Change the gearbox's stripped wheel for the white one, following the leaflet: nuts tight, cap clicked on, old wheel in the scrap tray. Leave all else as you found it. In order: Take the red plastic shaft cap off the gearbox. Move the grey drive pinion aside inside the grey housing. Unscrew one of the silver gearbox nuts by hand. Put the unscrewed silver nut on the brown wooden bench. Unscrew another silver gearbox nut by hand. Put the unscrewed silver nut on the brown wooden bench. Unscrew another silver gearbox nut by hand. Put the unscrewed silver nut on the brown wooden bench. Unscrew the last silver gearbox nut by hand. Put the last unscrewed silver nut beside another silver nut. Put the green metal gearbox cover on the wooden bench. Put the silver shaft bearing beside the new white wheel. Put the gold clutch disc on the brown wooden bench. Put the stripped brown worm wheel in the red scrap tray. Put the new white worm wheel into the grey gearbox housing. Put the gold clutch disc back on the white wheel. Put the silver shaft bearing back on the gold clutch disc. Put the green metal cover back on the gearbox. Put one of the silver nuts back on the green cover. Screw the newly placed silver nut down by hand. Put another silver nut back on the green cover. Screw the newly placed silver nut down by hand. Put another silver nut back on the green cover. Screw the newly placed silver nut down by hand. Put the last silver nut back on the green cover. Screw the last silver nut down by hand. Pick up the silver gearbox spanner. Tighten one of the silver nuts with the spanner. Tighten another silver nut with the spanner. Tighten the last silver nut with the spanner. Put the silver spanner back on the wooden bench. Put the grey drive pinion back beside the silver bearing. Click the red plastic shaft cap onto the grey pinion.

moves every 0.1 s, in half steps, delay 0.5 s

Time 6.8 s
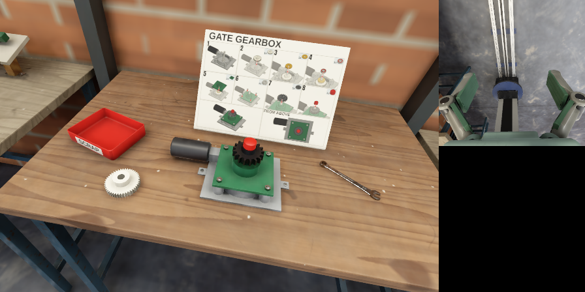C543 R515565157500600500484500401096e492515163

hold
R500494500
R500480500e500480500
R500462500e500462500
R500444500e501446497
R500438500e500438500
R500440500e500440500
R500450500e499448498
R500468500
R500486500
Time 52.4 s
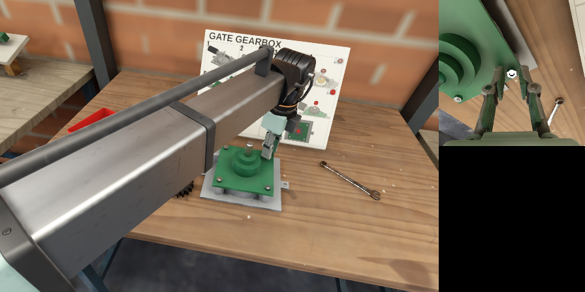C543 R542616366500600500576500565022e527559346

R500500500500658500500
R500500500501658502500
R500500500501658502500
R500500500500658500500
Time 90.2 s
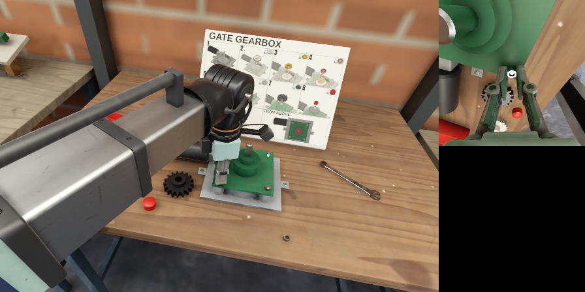C543 R509616341500600500543500410012e495559321

R500498500500350500500
R500498500500348500500
R500498500499348498500
R500498500499348498500
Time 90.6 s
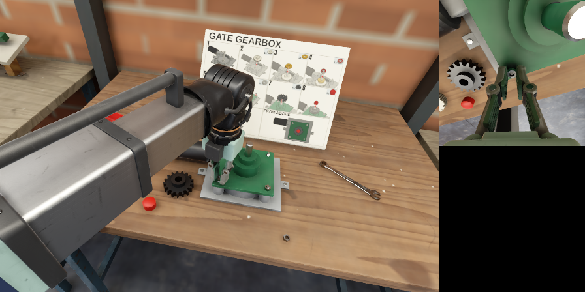C543 R509616341500600500596500471012e495558321

R500498500500350500500
R500498500500374500500
R500500500500418500500
hold
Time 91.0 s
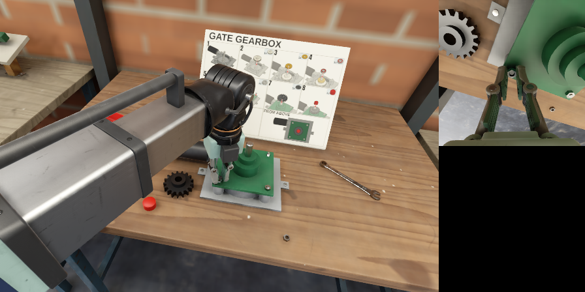C543 R509616341500600500580500560012e495558321

hold
hold
hold
R500486500
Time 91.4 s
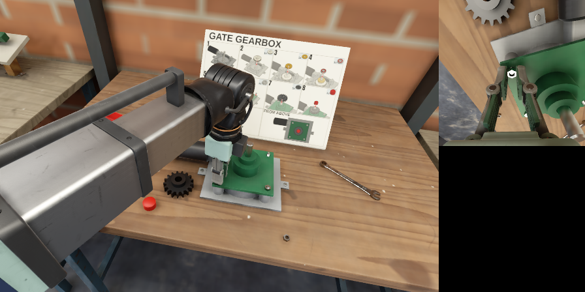C543 R509616342500600500521500598012e495558321

R500474500500506500500
R499468496500534500500
R499470491500570500500
R497480482500604500500
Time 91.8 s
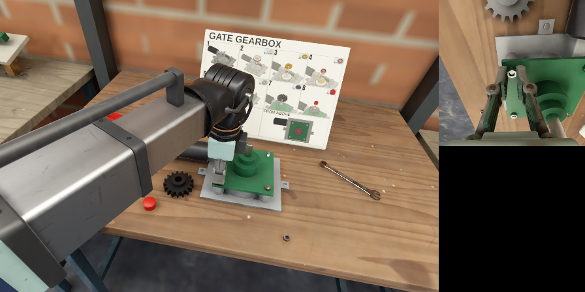C543 R509616341500600500515500599012e495558321

R495490475500626500500
R494504463500640500500
R491516452500648500500
R490530444500652500500
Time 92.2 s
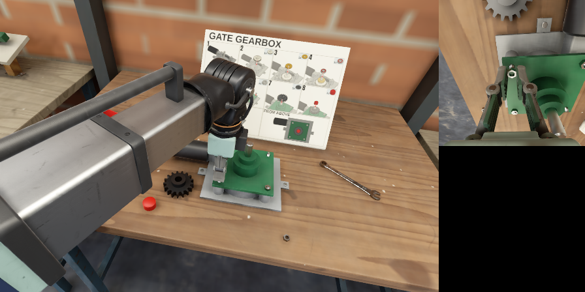C543 R509612341500600500529500596012e495555321

R491540441500654500500
R490550444500650500500
R493552451500646500500
R494552463500636500500
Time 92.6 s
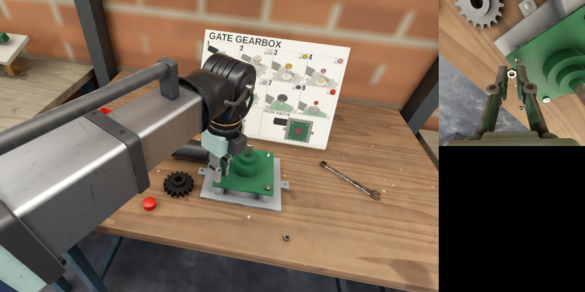C543 R509611337500600500580500560012e494554316

R496546476500620500500
R496544488500584500500
R498542494
R499534498
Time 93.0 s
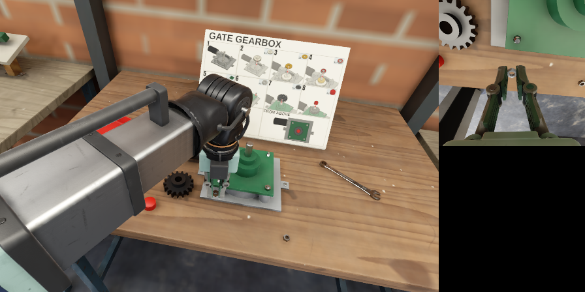C543 R507617328500600500598500481012e491560307

R500526500
hold
R500506500
hold
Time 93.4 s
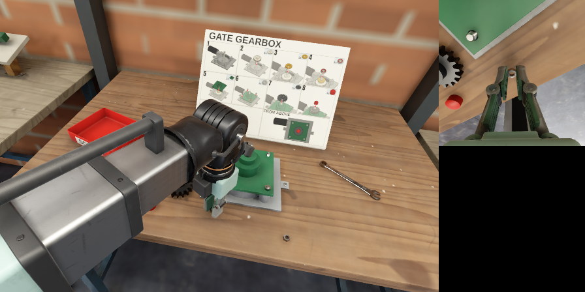C543 R506626324500600500568500426012e491567304

hold
R500502500500500500511
hold
hold
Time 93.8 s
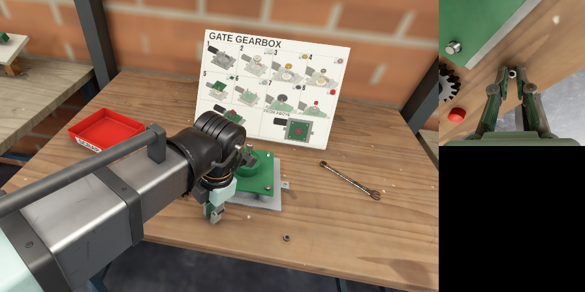C543 R506629324500600500566500425012e491569304

hold
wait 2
R500490500
R500474500
R504458502500522500500
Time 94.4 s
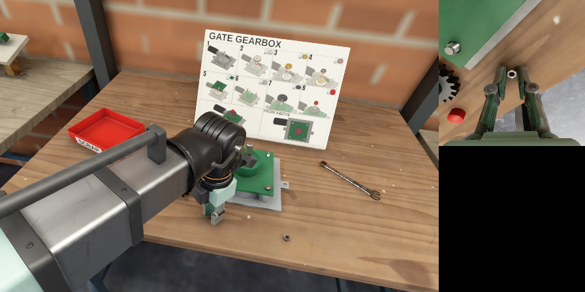C543 R506629324500600500566500425024e491569304

R511448505500562500500
R527444511500602500500
R544436518500628500500
R562434525500642500500
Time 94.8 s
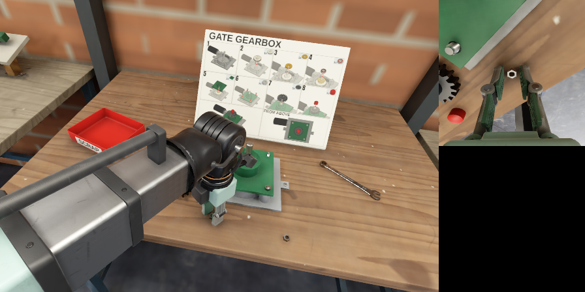C543 R506628324500600500566500425024e491568304

R576436532500650500500
R586448536500656500500
R592462541500658500500
R595480541500656500500
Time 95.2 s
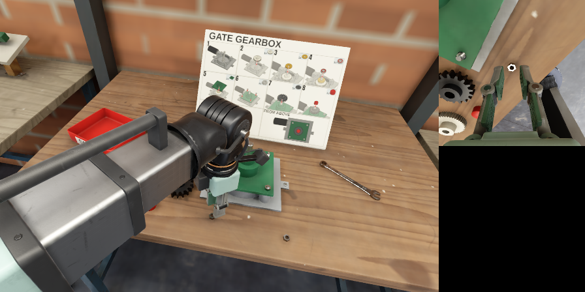C543 R509619325500600500528500404024e494561306

R591496539500654500500
R579508533500648500500
R559516525500642500500
R537518515500616500500
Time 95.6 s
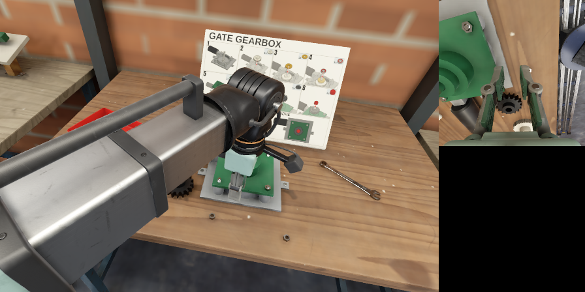C543 R524610331500600500438500422024e506553312

R520512508501574497500
hold
hold
R500502500500504500500
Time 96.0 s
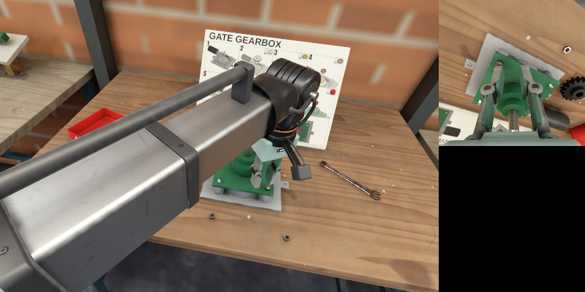C543 R536610336499600500402499482024e519554318

hold
hold
R498518501
R498532501
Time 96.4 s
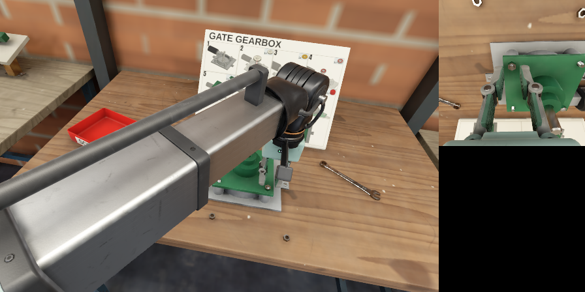C543 R538612337500600500401500514024e521555319

R500534500
R500524500
R500512500
R500508500500500500477
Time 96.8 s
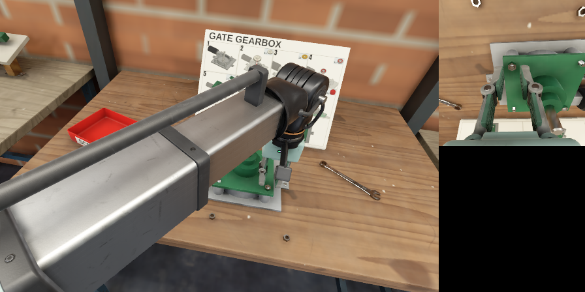C543 R538613337500600500401500515024e521555319

hold
hold
R500500500
hold
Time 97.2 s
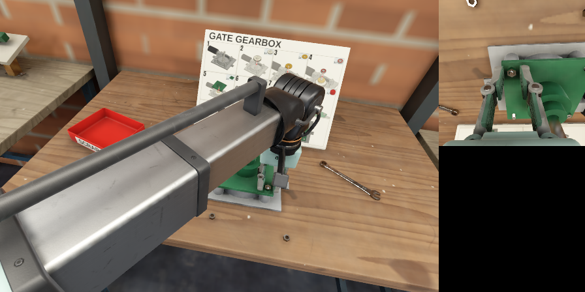C543 R538617337500600500401500515024e521559319

hold
R500500500500492500500
R500500500500450500500
R500500500500402500500
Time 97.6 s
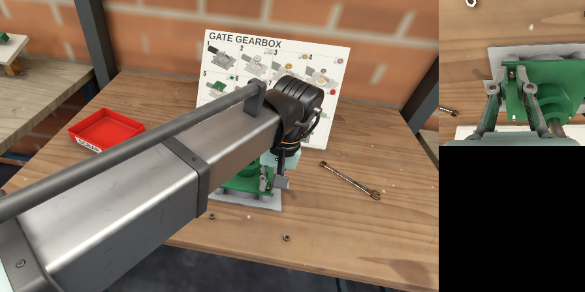C543 R538617337500600500401500515012e521560319

R500500500500364500500
R500500500500348500500
R498500501500342500500
R498500501500338500500
R498500501500338500500
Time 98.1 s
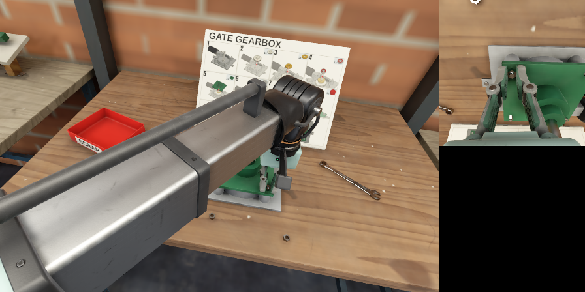C543 R538617337500600500401500484012e521560319

R498500501498338501500
R500500500498338501500
R500500500498338501500
R499500498500338500500
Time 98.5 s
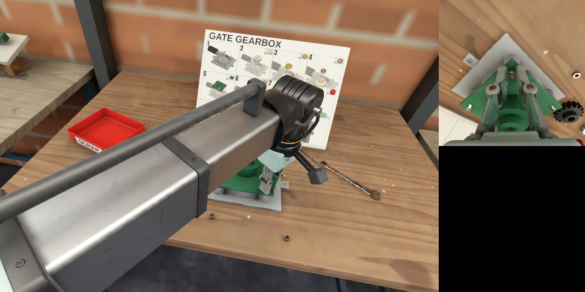C543 R538617337500600500448500414012e521560319

R499500498500338500500
R499500498500338500500
R499500498500338500500
R499500498500338500500
